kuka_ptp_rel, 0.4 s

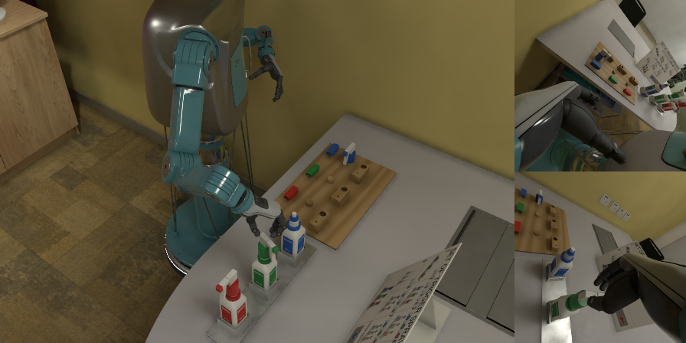R joints 2 42 58 94 63 -104 -48, 304 -601 256, 0 -1 -100, 96 29 0, 23, tips 15 28 125, 21 66 125, 4 66 125. L joints -35 12 15 134 76 -82 35, 190 133 183, -32 -92 -22, -80 14 58, 96, tips 15 12 123, 21 -106 124, 4 -106 125. Torso joints 367. Base. Camera 429 -1448 1281, -12 71 -69, 99 16 -1

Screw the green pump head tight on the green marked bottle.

R: PTP_REL {A1 -8.91, A2 11.46, A3 -10.69, A4 -13.85, A5 19.20, A6 5.84, A7 -20.88}
R: GRIP(11.8)
R: SET_thumb({thumb_x 0.1, thumb_y 6.1, thumb_z 0.0})
R: SET_index({index_x 0.0, index_y -5.0, index_z 0.0})
R: SET_middle({middle_x 0.0, middle_y -4.4, middle_z 0.0})
L: PTP_REL {A1 -0.09, A2 -0.06, A3 -0.04, A4 -0.12, A5 -0.05, A6 0.07, A7 -0.21}
SET_torso({t1 0.9})
